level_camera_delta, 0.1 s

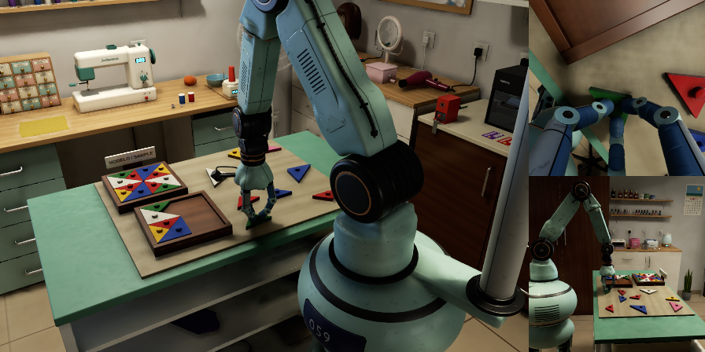R -33 636 978, 1 100 0, 43 0 90, 13, tips 0 -13 147, 13 7 147, -14 8 147. Base. Camera 672, -1 48 88, 100 1 0

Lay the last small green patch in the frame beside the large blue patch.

R500502500500500500487t500500500i497498500m504498500 B500500500
